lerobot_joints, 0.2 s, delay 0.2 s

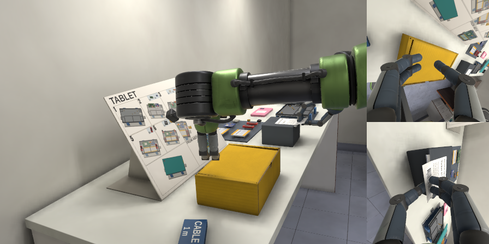R joints 32 -10 94 5 -75 -31, 472 -385 881, 77 -1 -64, 64 -1 77, 0, tips 0 -6 144, 12 11 146, -12 11 146. L joints 8 12 73 72 -77 89, 589 118 945, 17 -49 -86, 28 -81 52, 24, tips 0 21 145, 12 -20 146, -12 -21 147. Torso joints 786. Base. Camera 276 757 1200, 50 -83 -26, -86 -50 -8
{"right_j1.pos": 31.5, "right_j2.pos": -9.8, "right_j3.pos": 93.9, "right_j4.pos": 5.4, "right_j5.pos": -75.4, "right_j6.pos": -31.4, "right_grip.pos": 0, "right_thumb_x.pos": 0.0, "right_thumb_y.pos": -6.2, "right_thumb_z.pos": 144.3, "right_index_x.pos": 11.5, "right_index_y.pos": 10.6, "right_index_z.pos": 146.2, "right_middle_x.pos": -11.5, "right_middle_y.pos": 10.7, "right_middle_z.pos": 146.1, "left_j1.pos": 8.0, "left_j2.pos": 12.0, "left_j3.pos": 72.9, "left_j4.pos": 71.7, "left_j5.pos": -77.4, "left_j6.pos": 88.6, "left_grip.pos": 19, "left_thumb_x.pos": 0.0, "left_thumb_y.pos": 21.3, "left_thumb_z.pos": 145.0, "left_index_x.pos": 11.5, "left_index_y.pos": -19.7, "left_index_z.pos": 146.4, "left_middle_x.pos": -11.5, "left_middle_y.pos": -20.5, "left_middle_z.pos": 146.6, "t1.pos": 785.8, "forward.pos": 0.0, "left.pos": 0.0, "turn_left.pos": 0.0}

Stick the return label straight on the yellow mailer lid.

{"right_j1.pos": 34.0, "right_j2.pos": -15.0, "right_j3.pos": 106.7, "right_j4.pos": 5.6, "right_j5.pos": -83.3, "right_j6.pos": -33.1, "right_grip.pos": 0, "right_thumb_x.pos": 0.0, "right_thumb_y.pos": 0.9, "right_thumb_z.pos": 141.3, "right_index_x.pos": 11.5, "right_index_y.pos": 2.4, "right_index_z.pos": 143.0, "right_middle_x.pos": -11.5, "right_middle_y.pos": 2.7, "right_middle_z.pos": 143.2, "left_j1.pos": 8.0, "left_j2.pos": 11.9, "left_j3.pos": 73.0, "left_j4.pos": 71.7, "left_j5.pos": -77.5, "left_j6.pos": 88.6, "left_grip.pos": 19, "left_thumb_x.pos": 0.0, "left_thumb_y.pos": 21.3, "left_thumb_z.pos": 145.0, "left_index_x.pos": 11.5, "left_index_y.pos": -19.4, "left_index_z.pos": 146.4, "left_middle_x.pos": -11.5, "left_middle_y.pos": -20.9, "left_middle_z.pos": 146.5, "t1.pos": 785.7, "forward.pos": 0.0, "left.pos": 0.0, "turn_left.pos": 0.0}
